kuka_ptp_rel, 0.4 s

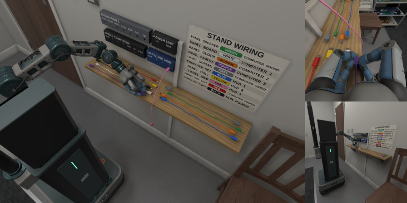R joints 25 81 67 60 55 18 172, -198 -520 797, -82 -2 -57, 39 71 -58, 16, tips 0 -13 158, 21 0 125, 0 21 158, -21 0 159. Torso joints 488. Base. Camera -701 50 1693, 36 -49 -80, -80 -60 0

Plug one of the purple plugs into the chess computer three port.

PTP_REL {A1 -0.17, A2 0.36, A3 -1.24, A4 0.25, A5 -0.27, A6 0.17, A7 -1.05}
GRIP(12.9)
